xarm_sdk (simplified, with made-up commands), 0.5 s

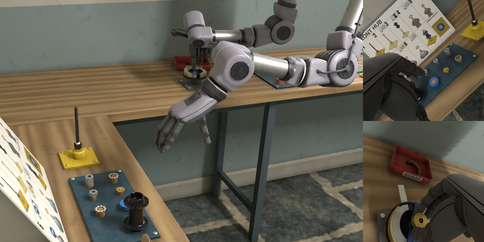R 356 -382 867, 0 0 -100, -52 -86 0, 23, tips 14 27 124, 22 66 125, 5 65 125, -12 42 56, -28 40 51. L 593 425 960, 0 0 -100, -100 0 0, 96, tips 15 12 123, 26 -105 124, 5 -106 125, -16 -106 122, -40 -102 103. Base. Camera 860 1470 1524, -22 -88 -43, -97 22 5
right.set_servo_cartesian([355.7, -381.6, 866.9, 179.8, 0.0, -31.0])
right.set_gripper_position(203)
right.move_thumb(14.5, 27.4, 124.4)
right.move_index(22.2, 65.9, 125.0)
right.move_middle(5.0, 64.8, 125.3)
right.move_ring(-11.7, 42.3, 56.1)
right.move_little(-27.7, 39.8, 50.8)
left.set_servo_cartesian([592.7, 425.0, 959.9, -180.0, 0.0, -90.0])
left.set_gripper_position(850)
left.move_thumb(15.0, 12.0, 123.1)
left.move_index(25.9, -105.4, 124.4)
left.move_middle(5.0, -106.2, 125.3)
left.move_ring(-16.1, -106.3, 121.7)
left.move_little(-39.7, -102.0, 103.2)
base.move(0.0, 0.0, 0.0)

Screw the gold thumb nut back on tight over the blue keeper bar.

right.set_servo_cartesian([355.6, -381.6, 866.2, 179.8, 0.1, 2.9])
right.set_gripper_position(281)
right.move_thumb(15.1, 22.5, 124.4)
right.move_index(22.3, 70.8, 124.9)
right.move_middle(5.0, 70.2, 125.4)
right.move_ring(-11.6, 42.4, 56.1)
right.move_little(-27.6, 38.6, 50.8)
left.set_servo_cartesian([592.6, 424.7, 959.7, -180.0, 0.0, -90.0])
base.move(-0.1, 0.0, 0.0)
